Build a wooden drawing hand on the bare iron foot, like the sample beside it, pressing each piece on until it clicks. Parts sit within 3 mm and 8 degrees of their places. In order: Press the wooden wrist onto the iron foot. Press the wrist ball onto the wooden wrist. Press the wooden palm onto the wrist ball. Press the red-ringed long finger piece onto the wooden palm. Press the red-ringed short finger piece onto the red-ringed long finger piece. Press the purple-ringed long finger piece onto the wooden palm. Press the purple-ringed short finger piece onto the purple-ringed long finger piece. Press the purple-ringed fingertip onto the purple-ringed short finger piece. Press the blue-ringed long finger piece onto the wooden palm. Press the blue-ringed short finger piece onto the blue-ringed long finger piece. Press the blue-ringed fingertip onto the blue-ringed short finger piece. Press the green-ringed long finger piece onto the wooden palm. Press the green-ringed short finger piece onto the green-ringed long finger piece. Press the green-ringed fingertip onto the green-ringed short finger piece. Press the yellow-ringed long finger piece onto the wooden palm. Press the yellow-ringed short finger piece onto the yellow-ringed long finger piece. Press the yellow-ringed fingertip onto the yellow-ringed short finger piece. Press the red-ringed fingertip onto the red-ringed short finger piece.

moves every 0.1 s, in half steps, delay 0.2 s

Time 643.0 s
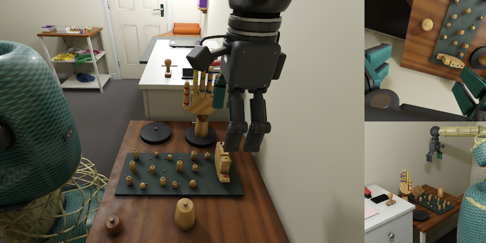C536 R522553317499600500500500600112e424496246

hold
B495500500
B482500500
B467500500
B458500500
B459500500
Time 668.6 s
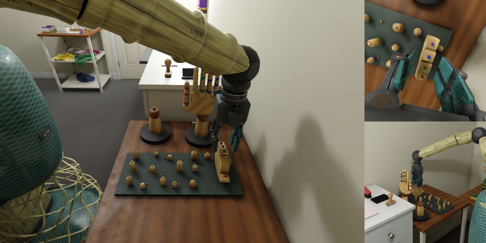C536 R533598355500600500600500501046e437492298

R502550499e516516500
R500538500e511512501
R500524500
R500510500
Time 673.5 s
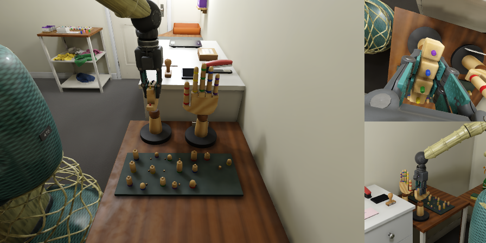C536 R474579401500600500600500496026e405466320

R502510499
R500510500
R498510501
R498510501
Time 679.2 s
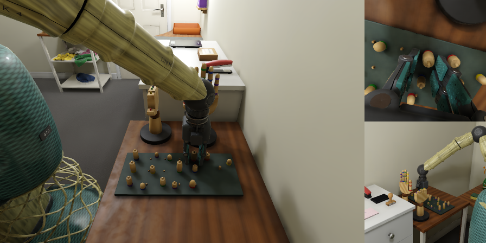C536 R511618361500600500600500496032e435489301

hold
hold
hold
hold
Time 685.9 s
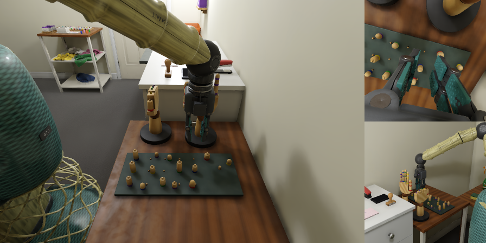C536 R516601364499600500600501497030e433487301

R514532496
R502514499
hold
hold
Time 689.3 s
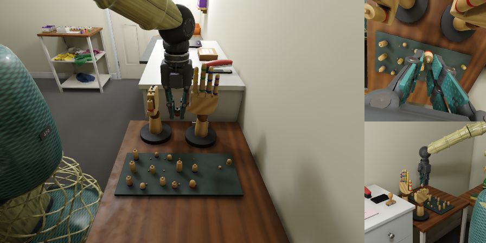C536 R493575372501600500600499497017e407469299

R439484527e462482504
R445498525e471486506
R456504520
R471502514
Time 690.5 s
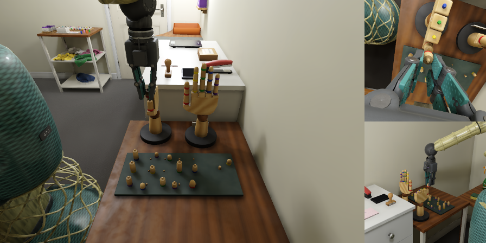C536 R474569380500600500600500497017e397464301

R500506506
R499510504
R501510502
R500512500
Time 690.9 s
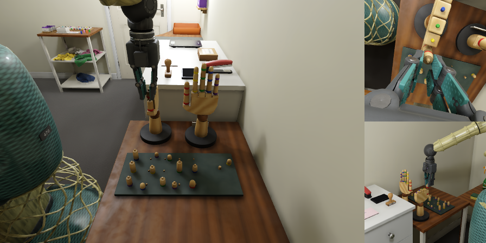C536 R474570382500600500600500497017e397464302

R500512500
R500512500
R500510500e507504496
R500510500
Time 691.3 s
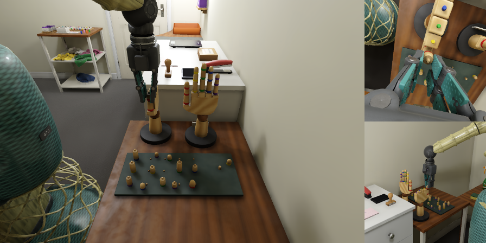C536 R474573382500600500600500497017e398464303

R500514500
R501520502
R501522502
R501500502500500500500
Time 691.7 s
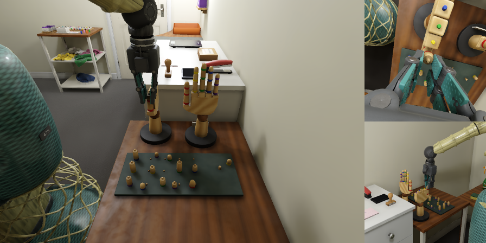C536 R474573381500600500600500497017e399465302

hold
hold
hold
hold
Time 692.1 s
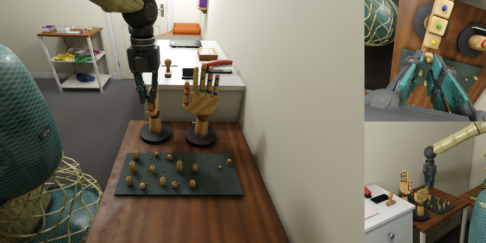C536 R474573382500600500600500497017e398465303

hold
R500502500500500500510
hold
hold
hold
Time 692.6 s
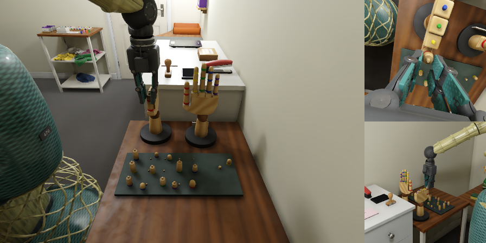C536 R474574382500600500600500497028e398465303

R499496498
R500488492
R497480482
R495470464e479498466
R492476446500502500500e473500455
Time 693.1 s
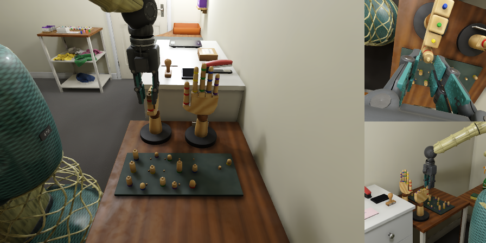C536 R474572380500600500600500497028e397464301

R486508433498504501500e475502453
R479544429498506501500e482506455
R476568428500506500500e486508456
R475578422500508500500e489508458
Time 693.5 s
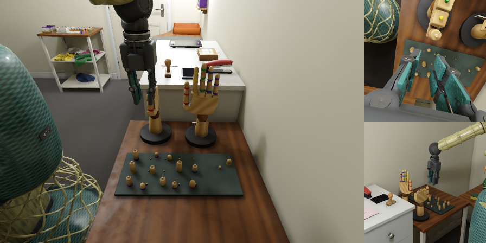C536 R472571368500600500600500495028e392465291

R472580419500508500500e490510461
R472580420498508501500e490510463
R473580422498508501500e495512466
R474580426498506501500e501510473
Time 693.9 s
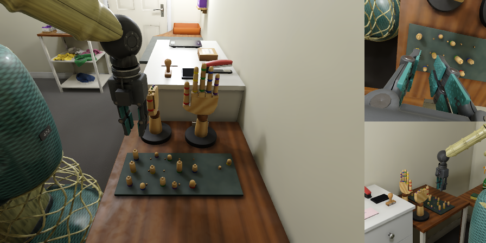C536 R467588351500600501599500489028e390467281

R478574440500506500500e508508483
R485562459e513506494
R492544477e516504504
R495526491e512502507
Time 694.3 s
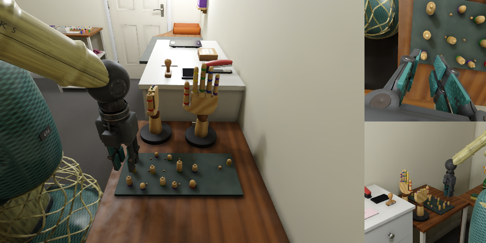C536 R462604337500600501599500484028e392469277

R498512499e508500506
Re503500503
hold
hold
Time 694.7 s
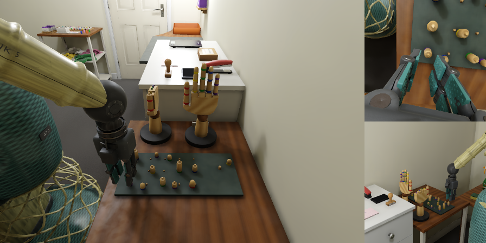C536 R461609335500600500599500484028e393470278

R500506500
R502518499
R502530499e523506510
R500536500e526506514
R500532500e523506515
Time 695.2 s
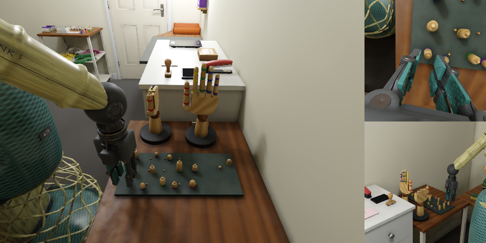C536 R461612334500600500599500484028e396470279

R498522501e517504510
R498510501e509502504
Re502500501
R500500500
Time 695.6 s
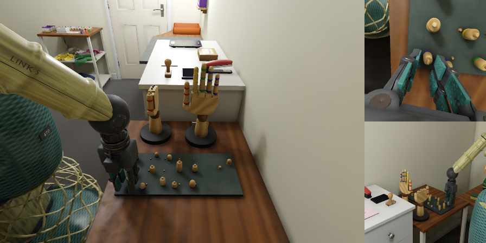C536 R461618334500600500599500484028e400471281

R500500500500502500473
hold
hold
hold
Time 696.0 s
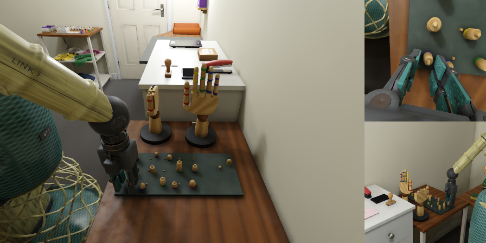C536 R461618334500600500599500483024e400471281

hold
hold
R501486502
R500468506e478496489
R499444521500498500500e466490488
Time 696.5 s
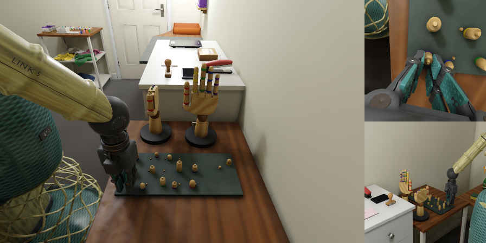C536 R461618334500600500599500483014e400471281

R500424539500496500500e462486498
R503414565498496501500e468482513
R503412586500494500500e481482528
R503414596500494500500e487482537
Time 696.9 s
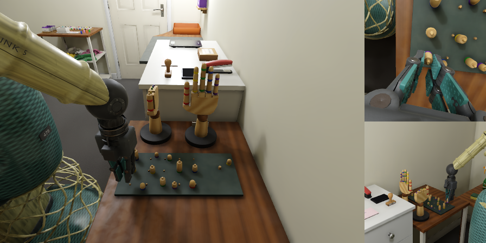C536 R461605340500600500599500485014e392468281

R504414598500494500500e492484539
R504416600501494502500e497486542
R504414600502494501500e497486544
R502414599502494501500e500486546
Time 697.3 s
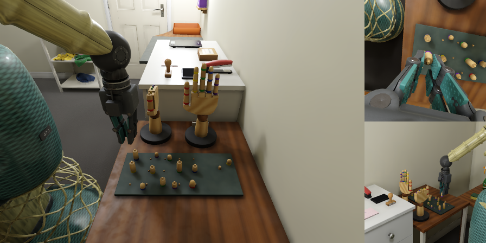C536 R461586360501600499599499489014e389464290

R502416599502494499500e502488547
R507424595500494500500e505492550
R512434590500494500500e512496553
R523464579
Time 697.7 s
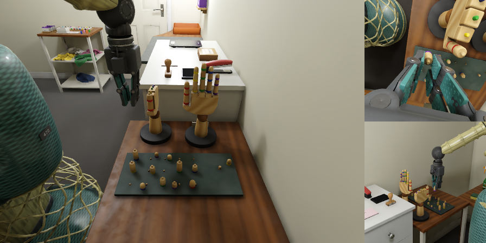C536 R462568381500600500600500494014e388461301

R538494564
R548518553
R550526547e555516541
R538524535502498499500e545516529
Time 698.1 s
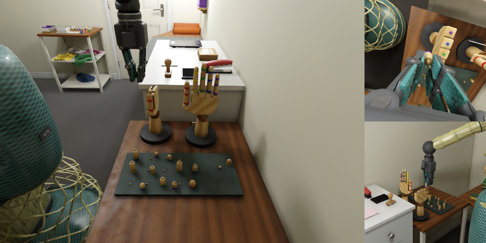C536 R467562397500600499600500496014e395462314

R527516522e529510521
R511506511e511504511
Re503502503
hold
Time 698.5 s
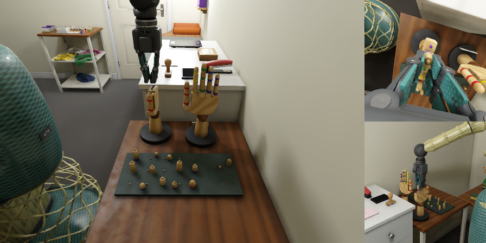C536 R475566404500600500600500497014e402464319

hold
R500500500
hold
R501502502
R500504506
R501506510
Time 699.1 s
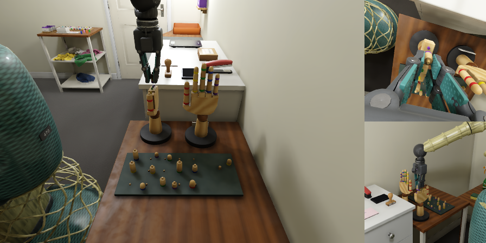C536 R475566404500600500600500497014e402464319

R499506511
R498506509
R499508504
R501510502
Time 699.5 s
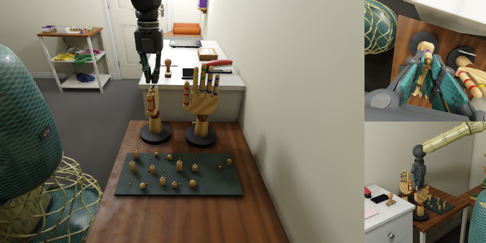C536 R475568406500600500600500497014e403464321

R500512500
R500510500
R500510500
R500512500
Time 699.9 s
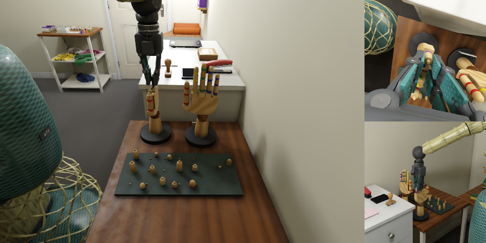C536 R475570406500600500600500497014e404465321

R500512500
R500514500
R500518500
R500522500e511504503
